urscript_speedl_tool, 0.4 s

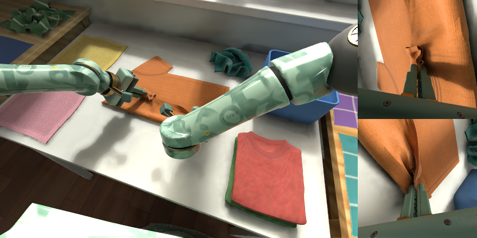R 75 470 280, 34 74 57, 37 -67 64, 3. L -130 472 409, 52 76 40, -61 66 -45, 4. Base. Head 12 57. Camera 500, 0 84 54, 100 0 0

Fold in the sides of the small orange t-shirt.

speedl(in_tool([0.000, 0.000, 0.000, 0.00, 0.00, 0.00]), a=5) # right
rq_move(253) # right
speedl(in_tool([0.001, 0.003, 0.002, 0.00, 0.00, 0.00]), a=5) # left
rq_move(253) # left
set_base([0.000, 0.000, 0.000])
set_head([0.00, 0.00])
